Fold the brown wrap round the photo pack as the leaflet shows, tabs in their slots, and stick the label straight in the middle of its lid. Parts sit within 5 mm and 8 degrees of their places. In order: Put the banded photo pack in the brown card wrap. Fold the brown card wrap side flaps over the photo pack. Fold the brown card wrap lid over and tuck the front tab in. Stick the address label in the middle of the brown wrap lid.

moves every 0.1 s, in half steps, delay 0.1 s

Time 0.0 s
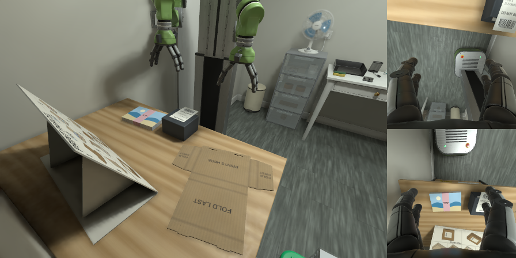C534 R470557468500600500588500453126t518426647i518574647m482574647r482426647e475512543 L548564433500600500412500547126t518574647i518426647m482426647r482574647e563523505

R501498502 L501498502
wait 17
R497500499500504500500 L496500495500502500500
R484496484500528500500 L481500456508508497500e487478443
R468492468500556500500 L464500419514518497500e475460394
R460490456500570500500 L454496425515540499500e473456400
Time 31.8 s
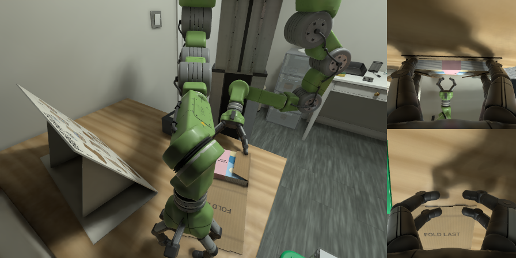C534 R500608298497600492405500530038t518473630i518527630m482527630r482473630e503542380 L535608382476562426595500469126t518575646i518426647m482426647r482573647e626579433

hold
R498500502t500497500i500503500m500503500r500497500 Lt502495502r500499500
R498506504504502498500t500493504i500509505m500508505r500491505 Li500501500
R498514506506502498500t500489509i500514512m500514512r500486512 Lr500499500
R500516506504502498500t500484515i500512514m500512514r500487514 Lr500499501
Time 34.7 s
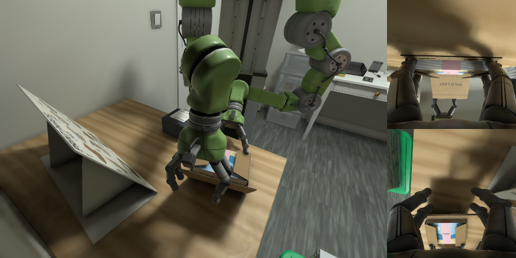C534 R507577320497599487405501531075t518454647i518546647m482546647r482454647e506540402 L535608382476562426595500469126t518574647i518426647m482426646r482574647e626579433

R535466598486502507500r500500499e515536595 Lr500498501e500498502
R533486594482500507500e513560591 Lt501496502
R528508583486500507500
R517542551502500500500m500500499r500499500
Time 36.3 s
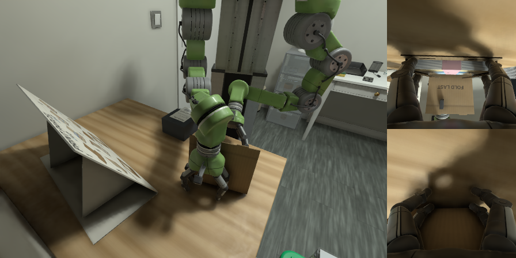C534 R512610339499600501405499530076t518454647i518546647m482546646r482454646e507563413 L535608382476562426595500469126t518574647i518426647m482426647r482574646e626579433

R502488506500490506500
R507486510503490510500
R509484514505492514500 Lt501498501i500499501
R513482519507494518500m500500501r500501500
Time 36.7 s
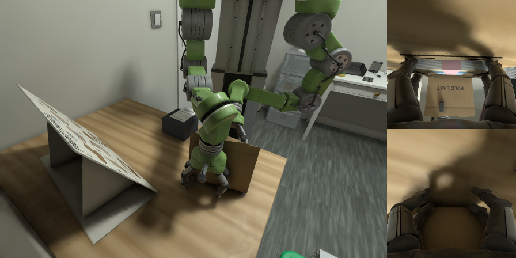C534 R512608339493600502403493525076t518454647i518546647m482546646r482454647e508561413 L535608382476563426595500470126t519574647i518427646m482426647r482574646e626579433

R515484523509496520500 Lr500497502
R517488527509500522500
R518492529509504524500
R516496535507512524500
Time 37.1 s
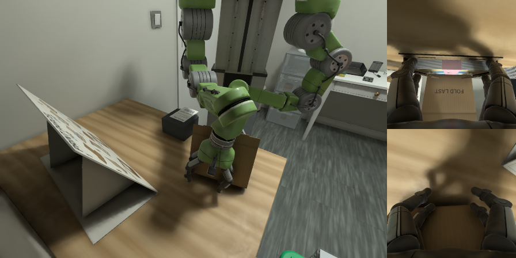C534 R514603342479598505406478527075t518454647i518546647m482547647r482456646e512556413 L535608382476563426595500470126t519575647i518426647m482426647r482575647e626579433

R514502539503520522500r500497501
R512506541499530520500r500496501e513490517 Lt500497501
R510508542495540518500r500494502e509492520 Lr500496501e502500504
R510512538491548517500r500493502 Li500501500
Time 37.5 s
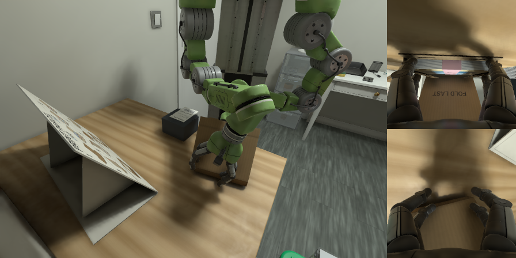C534 R516601348468594509417467545076t518454647i518546647m482546647r482458646e515553416 L535608382476563426595500469126t519574647i518426647m482426647r482574647e626578433

R510514534487550515500r500492502
R505516524493534510500r500490502
Rr500489502 Li500501500
Rr500488502 Lt500497501
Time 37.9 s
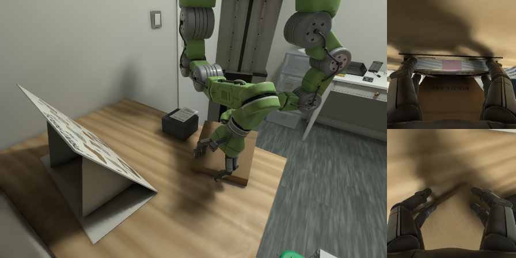C534 R517600353465593510436468570076t518454647i518546647m482546647r482459646e515554418 L535608382476563426595500469126t519574646i518426646m482427647r482574647e626579433

Rm500499499r500487501
R500518508504498504500r500486501
R502520508500500508500r500485501 L502502498504500500500
R503524510497500510500r500485501 L506494506506500498500
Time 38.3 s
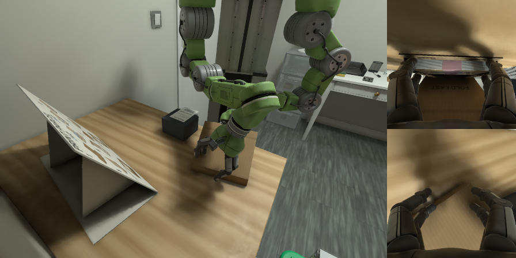C534 R517600353464593510436468570076t518454647i518546647m482546646r482458646e515554419 L535608382476563426595500469126t518574646i518426646m482427647r482574647e626579433

R498520508494500502500r500489500e497516520 L516490529518500495500m500502501e502500496
R496510504491498490500m500498501r500497500 L523490559530500490500t500501499r500499500
R492512502491498482500r500506500 L524488575541500488500t500502499r500502499
R490512501491500478500r500510500 L520482573545500484500m500499499r500503499
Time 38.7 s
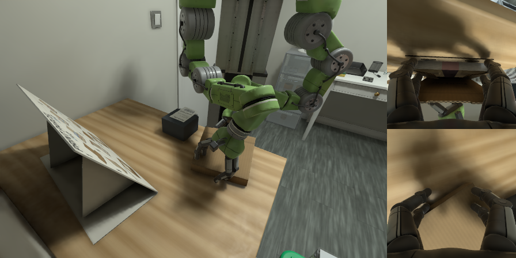C534 R518603353466594506436472571075t518454647i518546647m482548645r482443647e514558422 L539607390479574436595501469126t519572647i518426646m482429648r482571648e626577432

R490512501493500480500m500496502 L513472549535500486500m500498499
R490510501493500484500r500507499 L505464522520500491500
R494508500m500496501r500506499 L500464496498498500500m500498499
Rm500495501 L493468478478498507500
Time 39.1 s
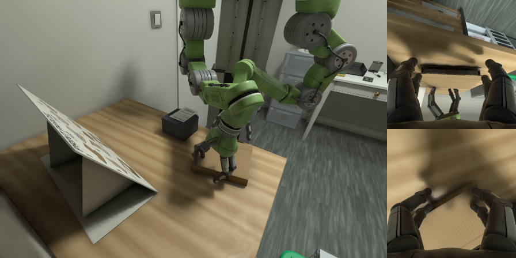C534 R517604353477597503434483573075t518454647i518546647m482548646r482452647e511561424 L541601399484586452595500469126t519574646i518426646m482427647r482574647e623573432

R498506500498498498500r500505500 L484474455466500510500
L476480435465500512500m500499500
Rm500494501 L481492443470500510500
R496506502m500493501 L488502465478500507500
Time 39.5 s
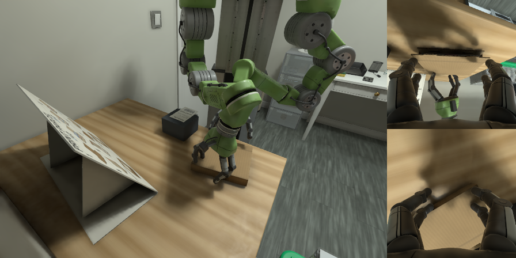C534 R517604353478597503434483573076t518454647i518546647m482548647r482453646e511561424 L538596388478572435595501469126t519574646i518426646m482426647r482574647e623577433

L493504486
Rm500492501r500505500
L498500500498500500500
hold
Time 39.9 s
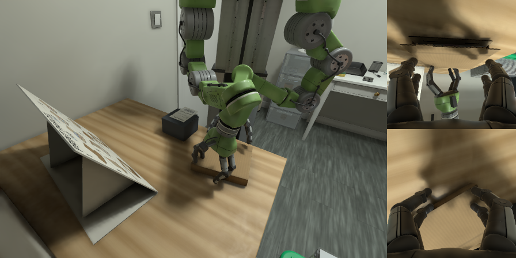C534 R517604353478597503434483573076t518454647i518546647m482548647r482453646e511561424 L537596385477567430595500469126t519574646i518426646m482426647r482574647e624578433

Rm500491501
hold
hold
Rm500490501r500506500
hold
L498500500
Rm500489501
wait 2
R492506504498502498500m500489500 L500516508496504502500
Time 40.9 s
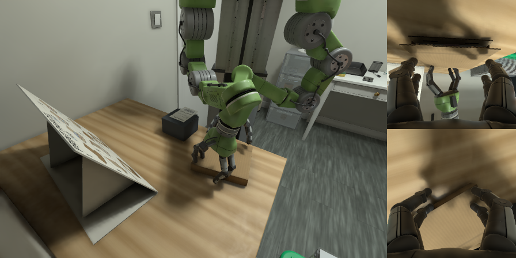C534 R517604353478597503434483573076t518454647i518546647m482548647r482453646e511561424 L537596385477567429595500469126t519574646i518426646m482426647r482574647e624578433

R488508507498504500500m500488500r500507500 L503532514494506502500
R490508505 L503536512494506500500
R494506500498494500500 L500534506498502500500
R491504490502478500500m500492501 L500534502
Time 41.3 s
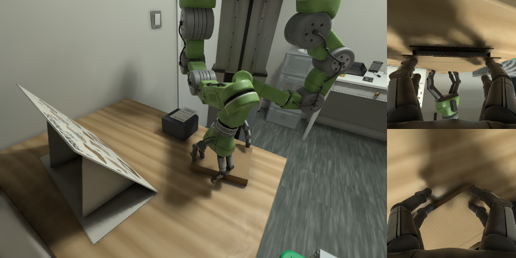C534 R516604354477597504435482574076t518454647i518546647m482543646r482454646e511560424 L537602387474564428594501466126t518574646i518426646m482426647r482574647e628578431

R489504481508460500500m500493501 L498538500
R489504475510446495500m500496501 L498534494t502499501i500500501
R491502474508442492500m500498501r500503500 L495522488
R491504482501456484500m500501500r500501500 L495512486t502497502
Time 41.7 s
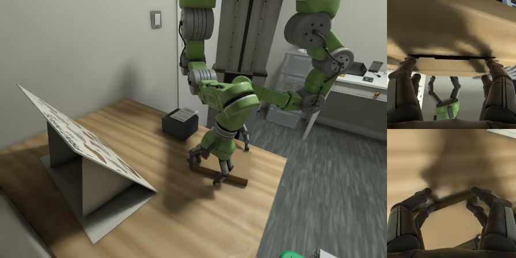C534 R514604349479598503414480547076t518454647i518546647m482539647r482458647e511558421 L537607387474565428594500466126t518576646i518424646m482426647r482574647e628579432

R493506490495476480500m500502500 L495506486i500503501
R492510498493490480500m500503500r500499500 L495502484t502496501i500504501
R494512500493494484500m500503501r500498500 L493500482
R496510502495498490500m500504501r500497500 L493500482t501496501i500505502
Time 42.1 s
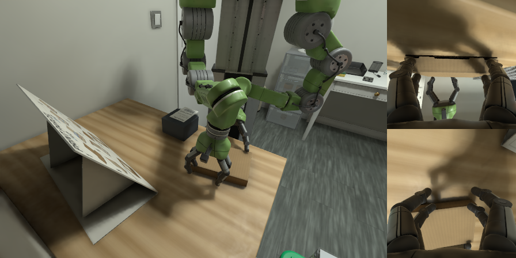C534 R513604348489599498408491538076t518454647i518546647m482541646r482458647e508560422 L536607385474565429594500466126t520575646i518423645m482426647r482574647e628579433

R500512504m500505502 L493500482i500506503
Rm500506502r500497500 L493502484t499496502i500507503
Rm500506502r500496500 Lt498496502i500508503
Rm500507502r500495500 Lt498495502i500509503e496518502
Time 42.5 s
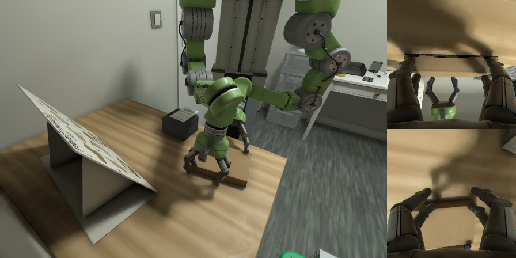C534 R513604347490599497408492538076t518454647i518546647m482542646r482458647e508560422 L536606384474565429594500465126t521576646i518422645m482426647r482574647e627579434

Rm500508502r500494500 Lt497495502i500510504
Rm500509502r500493499 Lt497494502
Li500511504
R500516508500496494500m500510501r500492499 L493502488i500512504
R499518510500492492500m500511501 L491500488t497493503
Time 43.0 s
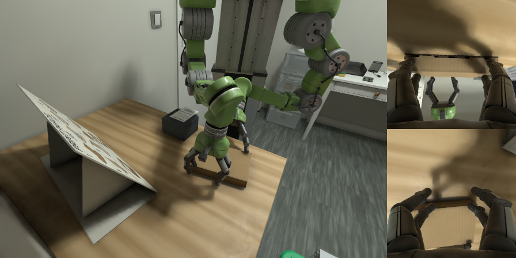C534 R513604347490599497408492538076t518454647i518546647m482542647r482457646e508561423 L536607384473565429594501466126t519576646i518422645m482426647r482574647e627580434

R501518514r500492500 Li500513505
R503520516502494494500m500512500r500493500 L493500486t497492503i500513505
R503520518m500513500r500493500 L493502486i500514505
R503520518502494496500m500513500 L493504488t497492503
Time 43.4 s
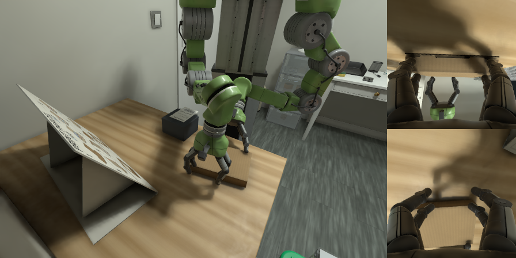C534 R513604348493600496407495536076t518454647i518546647m482543646r482455646e507561424 L535607383473565429594501466126t518575646i518423645m482426647r482574647e627580434

Rm500514500r500492500 L495504488t498492503i500515505
Rm500513500 L495504488
L495506488i500515505
Rr500494501 L495508488t498492502
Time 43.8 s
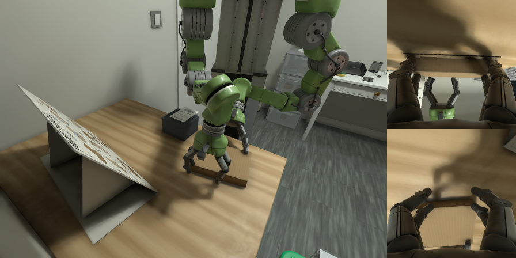C534 R513604348493600495407495537076t518454647i518546647m482552646r482453646e507561424 L535607383473565429594501466126t518575647i518424646m482426647r482574647e626580434

R507516510m500503501 L498510494t498491502i500515505
R504514508504494500500m500501501 L502510502i500516505
R504512506504494502500m500500501 L502510506i500515505
R502508504m500498500 L505508510t499494502
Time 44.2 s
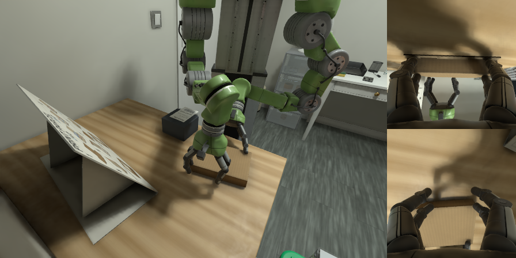C534 R513604348493600496407495537075t518454647i518546647m482553647r482453646e507561424 L535607383474565428594500466124t517570647i518430648m482426647r482575646e627580433

R502506502502494504500m500496500r500495501 L507504510i500508503
R502502502m500495500 L507498512t501503500i500503501r500498501
R502498500m500495500 L507492512t502506498i500501500
R500494498m500496500r500498500 L505484510t502507498i500498499r500498501
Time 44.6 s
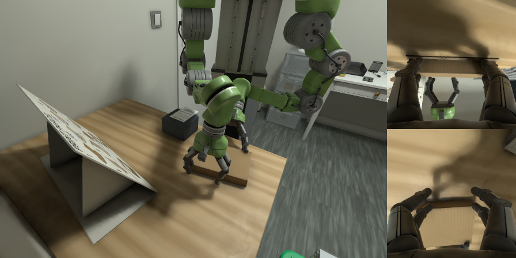C534 R513604348492600497406493535075t518454647i518546647m482550647r482451647e508560423 L536607385474565428594500466116t517568649i518437650m482426647r482574647e628580432

R500494500r500499500 L502486506i500492497r500499500
Rr500502500 L500494504i500490497r500501500
Rr500504500 Lr500501500
Li500495498
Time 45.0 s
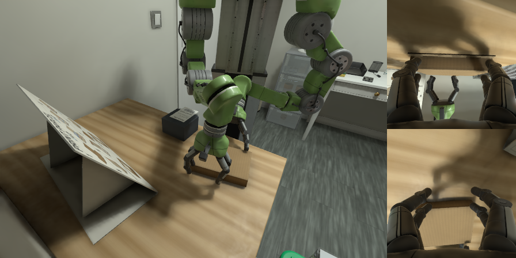C534 R513603347492600497406493534075t518454647i518546647m482547647r482450647e508560423 L536605386474565428594500466126t518574647i518429648m482426647r482574647e628580432

Rr500503499
hold
R500498502
hold
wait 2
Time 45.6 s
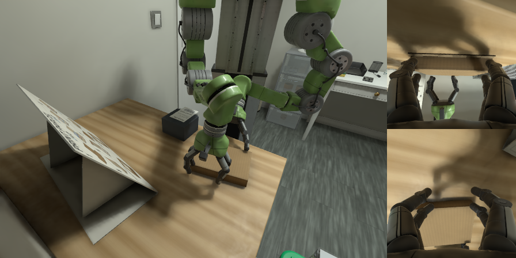C534 R513603347491600497406493534076t518454647i518546647m482547647r482454646e508560423 L536605386474565428594500466126t518574647i518426646m482426647r482574647e628580432

L500508500
L500516498
L500516498
L498508500
L500502502r500499500
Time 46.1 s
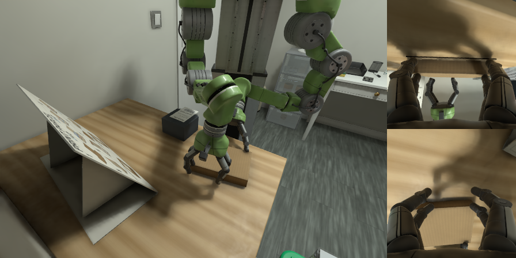C534 R513603347491600497406493534076t518454647i518546647m482547647r482454646e508560423 L536607386474564428594500466126t518574647i518426646m482426647r482575647e628580432

L500498504
L500488506
L500480506r500499500
L500484506
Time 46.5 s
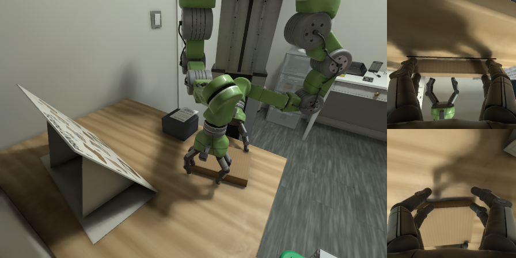C534 R513603347491600497406493534076t518454647i518546647m482547647r482454646e508560423 L536606386474565428594500466126t518574647i518426646m482426647r482574647e628580432

hold
hold
R500498502 Lr500501500
R500494502500502500500t500502500i500497499m500498500r500503499 L502494500502498500500
R504468506498512492500t500507493i500492491m500492493r500509491 L514468497514498495500e489502513
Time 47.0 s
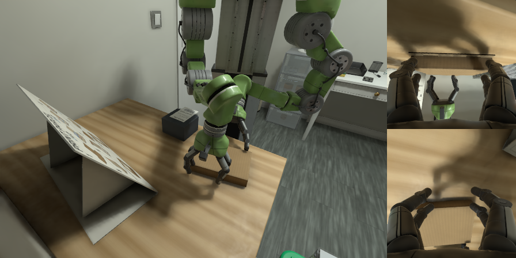C534 R513603347491600497406493534075t518454647i518546647m482547647r482454646e508559423 L536605386474565428594500466126t518574647i518426646m482426647r482574647e628579432

R511442511493526484500t500511488i500488486m500489488r500513485 L528444493527500489500e475504527
R522448533487542487500t500512485i500488486m500488485r500512486 L545446478529500488500e478500541
R531472558482554493500t500510490i500489491m500489489r500510492 L558466459526500491500
R538486572478560497500i500490496m500489494r500510497 L569482448522500491500
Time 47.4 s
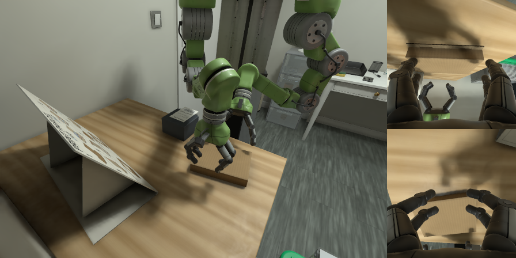C534 R516594352498600492416503554049t518467634i518532633m482533634r482469632e507561430 L544596383479578441594501467126t518574647i518426646m482426647r482574647e624579439

R538486572478562495500i500494499m500490498r500506499 L575490448520500491500
R538490570478562493500t500503500i500495500m500495500r500505500 L580496454520498493500
R538490568477560491500t500505499i500495500m500495500r500505500 L584498459518498493500
R538490570477558489500t500507500m500496500e484526567 L588500469518498491500
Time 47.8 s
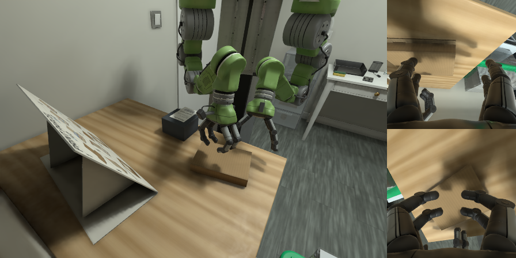C534 R524591366495597475448519583035t518472631i518524631m482523631r482476631e506569447 L560595373482587454594501466126t518574647i518426646m482426647r482574647e617577451

R536490570477558487500t500503499i500499499m500498499r500501499 L593502479518498491500
R536490570477558483500t500504499i500496498m500495498r500504498 L595502485518498491500
R538490570475558481500t500502500i500499500m500499500r500501500 L589504487516500493500
R538490568475556479500t500501500i500497500m500497500r500503500 L558502491510500495500
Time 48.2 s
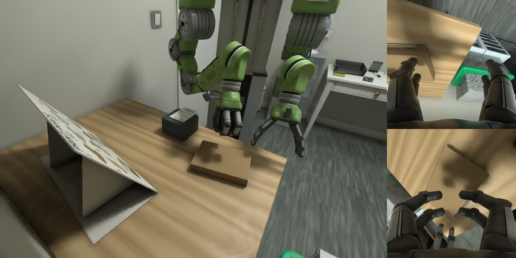C534 R531588380492592461488538592026t518478630i518520629m482519630r482480630e500575458 L579595369487593465594501466126t518574647i518426646m482426647r482574647e606574455

R535492564477552479500t500503499i500494498m500494498r500506498
R522496541485532487500t500501501i500501501m500501501r500499501 Le499532476
R509500516496512494500t500501501r500498501 L500500500500498498500
hold
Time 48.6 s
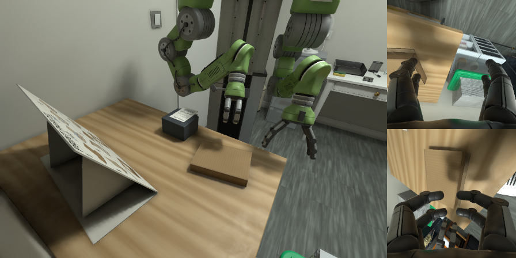C534 R537586390489586451519551584021t518480630i518517629m482517630r482483630e494577460 L584595369488594468594501466126t518574647i518426646m482426647r482574647e604573455

R500500500
Rm500501500
hold
B498498496
